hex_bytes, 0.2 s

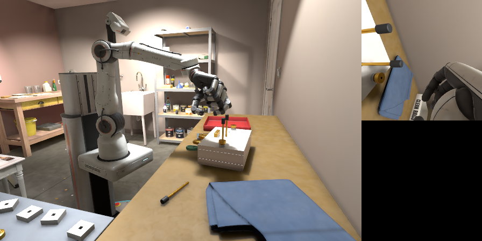R 98 164 736, -27 68 -68, 90 -7 -43, 20, tips 24 37 154, 24 95 156, 9 61 105, -14 57 94, -30 56 84. Base. Camera 385, 0 24 97, 100 2 0

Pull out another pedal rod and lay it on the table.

9878776247BB6557B5DA7800800800800800800800800800800800800800800800800800800
